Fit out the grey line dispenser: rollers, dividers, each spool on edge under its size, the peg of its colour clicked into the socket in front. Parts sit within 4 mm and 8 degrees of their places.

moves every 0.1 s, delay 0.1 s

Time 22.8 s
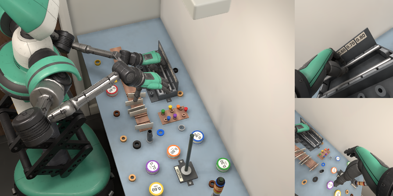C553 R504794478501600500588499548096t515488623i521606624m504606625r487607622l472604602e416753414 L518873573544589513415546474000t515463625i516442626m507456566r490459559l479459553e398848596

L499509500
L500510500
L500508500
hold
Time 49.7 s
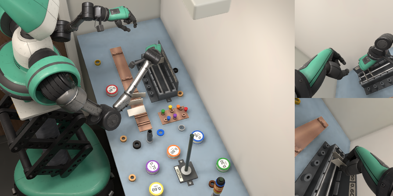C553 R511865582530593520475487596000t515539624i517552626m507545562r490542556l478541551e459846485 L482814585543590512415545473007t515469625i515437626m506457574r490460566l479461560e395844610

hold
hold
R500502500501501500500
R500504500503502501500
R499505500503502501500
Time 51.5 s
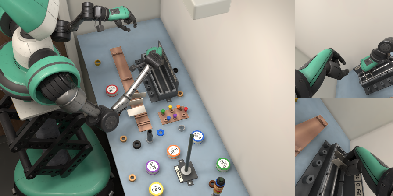C553 R512870582528593523477483596000t515539624i517552626m507545562r490542556l478541551e456848484 L482814585543590512415545473007t515469625i515437626m506457574r490460566l479461560e395844610

R500507500
R500504500
R500501500
hold
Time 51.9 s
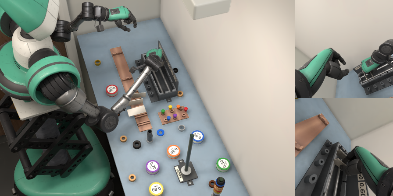C553 R512872582528593523477483596000t515539624i517552626m507545562r490542556l478541551e456848484 L482814585543590512415545473007t515469625i515437626m506457574r490460566l479461560e395844610

hold
R500500500t501506498i501495498r500501500
R500501500t499500500i500499500r500500499
Rt500499500i500501500r500499500
Rt500498500i500501500r500499500
R500500500t501498500i500502500
R499497500t500498500i499505500r500501500
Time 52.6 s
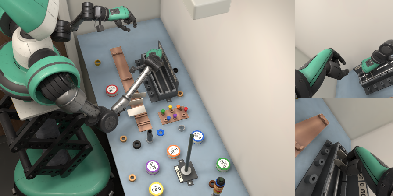C553 R512873582528593524477483596000t514537624i517552626m507545562r490541556l478541551e456848484 L482814585543590512415545473007t515469625i515437626m506457574r490460566l479461560e395844610

R498489499t501494500i498515500m500499504r500499502l500499503
R496479497t501493500i498517500m500498507r500499506e500500500
R491470488t501496500i499511500m500498508r500499505l501498506
R486466478499501500500t500501500i500500499m500500503l500499504
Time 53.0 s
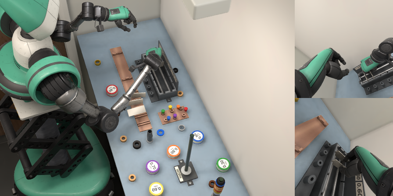C553 R510867581528593524477483596009t515530624i515564626m507544567r490540560l478540553e456848483 L482815585543590512415544473007t515469625i515437626m506457574r490460566l479461560e395844610

R481469464m500500502r500501504l500500502
R477477455498501500500m500500502l500500502
R474486449498501500500
R474493447498501500500m499500502r500500502e477504455
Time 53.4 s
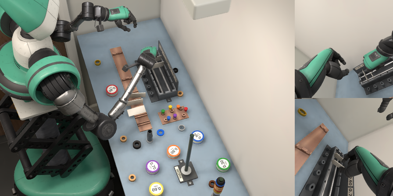C553 R503856566529593522478484596005t515532624i515562625m507543571r490541564l478540557e452849469 L482814585543590512415545473007t515469625i515437626m506457574r490460566l479461560e395844610

R473499446498501500500m499500502l501500502e471502453
R473504447498501499500m500500502r500499501e466498452
R474511449497501499500e461494452
R475518451m500501501e456492456
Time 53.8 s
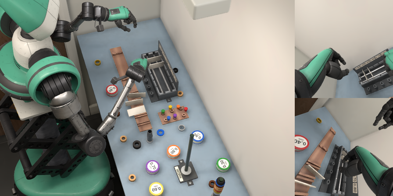C553 R492856545531593520480486597005t515532624i515562625m506543573r490540566l479539559e439849450 L482814585543590512415545473007t515469625i515437626m506457574r490460566l479461560e395844610

R479526459e456491464
R485530469498500500500e461491474
R492527482
R496521492
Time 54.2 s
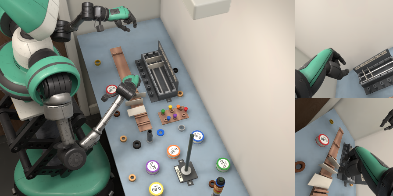C553 R486865531531593518480488597005t515532624i515562625m506544574r490540566l479539559e426847440 L482814585543590512415545473007t515469625i515437626m506457574r490460566l479461560e395844610

R498513498
R499506499
hold
hold
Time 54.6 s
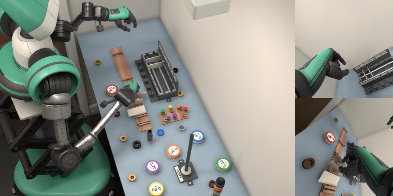C553 R484871529532593517480489597005t515532624i515562625m506544574r490540566l479539559e422846438 L482815585543590512415544473007t515469625i515437626m506457574r490460566l479461560e395843610

hold
R501502500500501500500
R502506500
R501510500500501500500
R500511500
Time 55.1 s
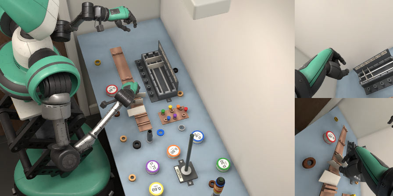C553 R485872529532593517481489598005t515532624i515562625m506544574r490540566l479539559e422846438 L482814585543590512415545473007t515469625i515437626m506457574r490460566l479461560e395843610

R500511500
R500509500
R500505500
hold
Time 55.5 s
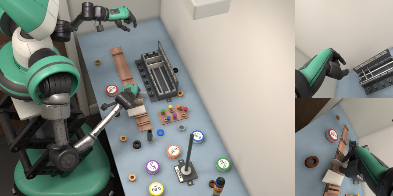C553 R485876529532593516481489598005t515532624i515562625m506544574r490540566l479539559e420846438 L482814585543590512415545473007t515469625i515437626m506457574r490460566l479461560e395843610

R500500500
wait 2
Rt500505500i501496500
hold
Ri500496500
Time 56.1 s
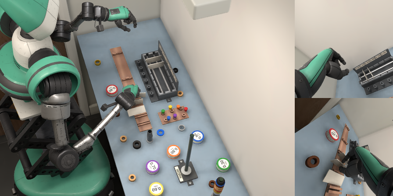C553 R485877529532593516481489598003t515534624i516560625m506544574r490540566l479539559e420846438 L482814585543590512415545473007t515469625i515437626m506457574r490460566l479461560e395843610

Rt500505500i500496500
Ri500496500
Rt500504500i501495500
Rt500504500i501495500
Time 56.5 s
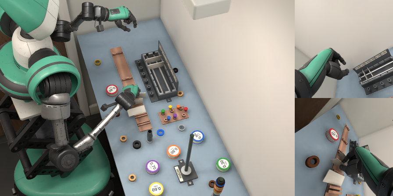C553 R485877529532593516481489598000t515539625i516556626m506544574r490540566l479539559e420846438 L482814585543590512415545473007t515469625i515437626m506457574r490460566l479461560e395843610

Rt500504499i501497499
Rt500508497i501493497m500500498r500500498l500500498
Rt501512495i502489495m500500497r500500497
Rm500500497l501500497
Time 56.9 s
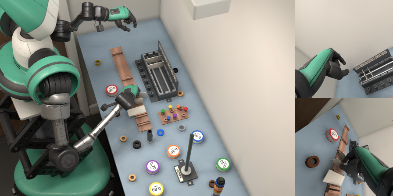C553 R485877529532593516481489598000t515541624i517554626m506544572r490540564l479540558e420846438 L482814585543590512415545473007t515469625i515437626m506457574r490460566l479461560e395843610

Rt501512496i501488496m500500497r500500497
Rt501511496m500500497r500500497l501501498
Rm500500497l500500498
Rm500500497r500500497l500500498
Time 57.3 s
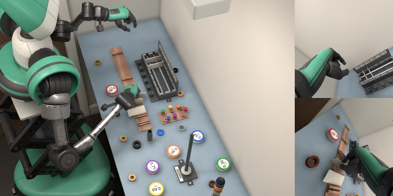C553 R485877529532593516481489598000t515541624i516554626m506544569r490540561l479540556e420846438 L482814585543590512415545473007t515469625i515437626m506457574r490460566l479461560e395843610

R500498500
R500491500m500500497r500501497l500501498
R500481500
R501473501
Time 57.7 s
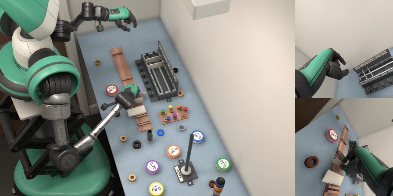C553 R485873529532593516481489598000t515541624i516554626m506544565r490541558l478541553e421846438 L482814585543590512415545473007t515469625i515437626m506457574r490460566l479461560e395843610

R503470504t502512496m500501498r500501498l500501498e515503505
R512476517
R521485532500499500500
R528493542500498500500m500500499r499501499
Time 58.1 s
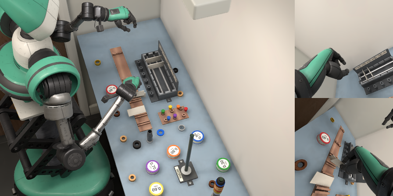C553 R489864535532593516481489598000t515541624i516554626m506545564r490541556l478542551e432848444 L482814585543589512415545473007t515469625i515437626m506457574r490460566l479461560e395844610

R530497544500497500500
R531498545e537505544
R531498545501498500500e533502546
R530498545501498500500e531498545
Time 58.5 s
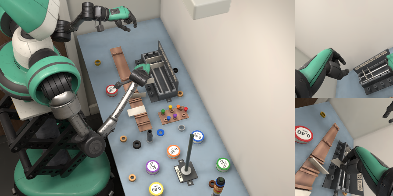C553 R500863551531594517479490597000t515541624i516554626m506545563r490542556l478542551e444850456 L482814585543590512415545473007t515469625i515437626m506457574r490460566l479461560e395844610

R529499544500498499500e529495543
R527501539500498499500e523493538
R522503532
R514507521501499500500
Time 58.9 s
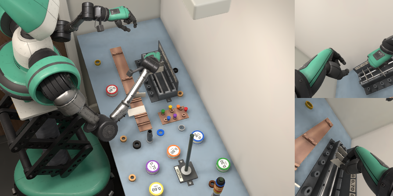C553 R511863567530594517476490596000t515541624i516554626m506545563r490542556l478542551e456848473 L482814585543590512415545473007t515469625i515437626m506457574r490460566l479461560e395844610

R507511510
R503509503
R502504501
R500501500
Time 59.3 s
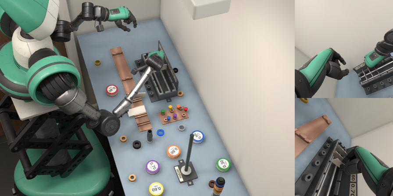C553 R514866572530594518475489596000t515541624i516554626m506545563r490542556l478542551e458847479 L482815585543590512415545473007t515469625i515437626m506457574r490460566l479461560e395844610

hold
hold
hold
R501501499501500500500
R503503498502500501500
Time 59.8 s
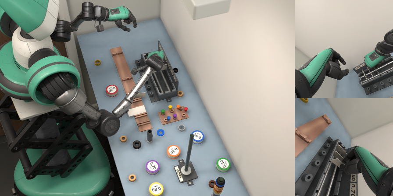C553 R514866572530594518475489596000t515541624i516554626m506545563r490542556l478542551e458847479 L482814585543590512415545473007t515469625i515437626m506457574r490460566l479461560e395844610

R502504498502500501500
R501505499
R500507500
R500508500
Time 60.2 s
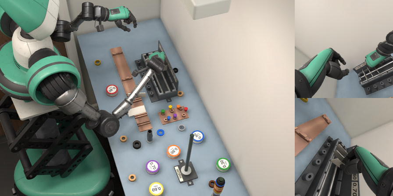C553 R515868571529593520475487596000t515541624i516554626m506545563r490542556l478542551e457847478 L482814585543590512415545473007t515469625i515437626m506457574r490460566l479461560e395844610

R499508500
R500507500
R500504500
hold
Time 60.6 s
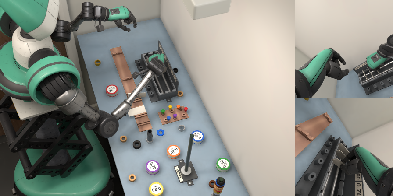C553 R515871571529593520475487596000t515541624i516554626m506545563r490542556l478542551e456848478 L482814585543590512415545473007t515469625i515437626m506457574r490460566l479461560e395844610

hold
R500501500t502509497i501491497r500501500
Rt501503499i501497499
Rt500499500i500501500r500499500
Rt500499500i500501500r500499500
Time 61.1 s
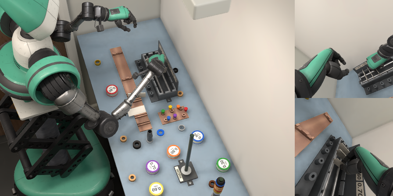C553 R515871571530593520475487596000t515540624i516555626m506545563r490542556l478542551e456848478 L482814585543590512415545473007t515469625i515437626m506457574r490460566l479461560e395844610

R500500500t500498500i500502500
R499497500t500498500i499502500
R498489500t500494500i499506500m500500502r500500501l500499501
R495481497500501500500t500494500m500501504r500498503
R486481487500503500500m500499506r500499506l501498505
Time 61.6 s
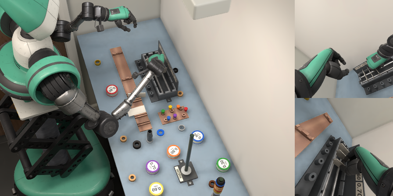C553 R514870571529593520475487596000t515537624i516557626m506545563r490541556l478541551e457848478 L482815585543590512415544473007t515469625i515437626m506457574r490460566l479461560e395844610

R476487475500505500500m500497506r500499504l501499503
R468495465499507500500m500498505r500500503l501498504e471511465
R465500459499509500500m500500505r500501504l501499503e464510461
R463503457499510500500m500500502r500500504e459507458
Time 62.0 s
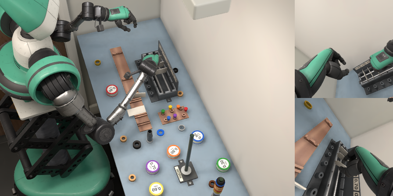C553 R506864563531593518481487597005t515533624i515562626m506543570r490540561l478539555e451850469 L482815585543590512415544473007t515469625i515437626m506457574r490460566l479461560e395844610

R463504457499510500500m500500502r500501503e457503457
R467505462499509500500m500500501r500500502l500500501e458499462
R473508468499507500500l500500501e462496469
R483511479499504500500l500500501
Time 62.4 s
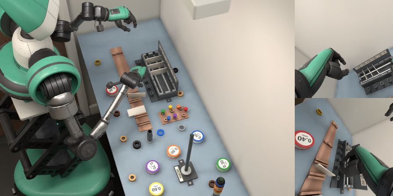C553 R491866544534593513495488599005t515533624i515562626m506543574r490541565l479539558e431851449 L482815585543590512415544473007t515469625i515437626m506457574r490460566l479461560e395844610

R491514489499502500500
R497510497l500501501
R499505500
R500501500
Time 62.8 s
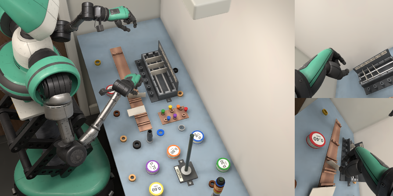C553 R488870540534593511498489599005t515533624i515562626m506543574r490540566l479539559e426850446 L482814585543590512415545473007t515469625i515437626m506457574r490460566l479461560e395844610

hold
hold
R500503500500501501500
R501506500
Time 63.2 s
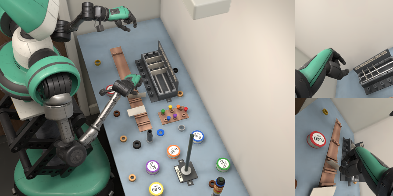C553 R488871540534593511499489599005t515533624i515562626m506543574r490540566l479539560e426850446 L482814585543590512415545473007t515469625i515437626m506457574r490460566l479461560e395844610

R501510500
R500512500
R499511500
R500509500
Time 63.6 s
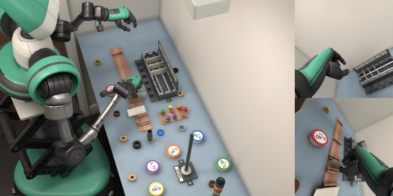C553 R488875540534594511499489599005t515533624i515562626m506543574r490540566l479539560e425850446 L482814585543590512415545473007t515469625i515437626m506457574r490460566l479461560e395844610

hold
R500502500
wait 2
Rt500505500i501493500
hold
